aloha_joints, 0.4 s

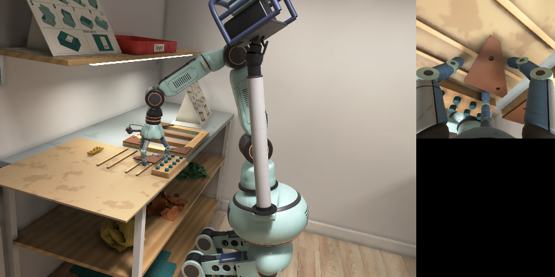R joints -22 2 115 -6 51 116, 370 144 23, 0 0 -100, -1 -100 0, 89, tips 0 -53 147, 45 26 146, -45 26 146. Torso joints 69. Base. Camera -142 1296 534, 23 -92 -31, -95 -27 12
[-0.390, 0.029, 2.008, -0.107, 0.893, 2.025, 0.63, 0.000, -0.053, 0.147, 0.045, 0.026, 0.146, -0.045, 0.026, 0.146, 0.069, 0.000, 0.000, 0.000]

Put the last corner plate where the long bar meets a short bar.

[-0.390, 0.029, 2.011, -0.108, 0.886, 2.026, 0.41, 0.000, -0.036, 0.147, 0.032, 0.018, 0.147, -0.031, 0.018, 0.147, 0.069, 0.000, 0.000, 0.000]
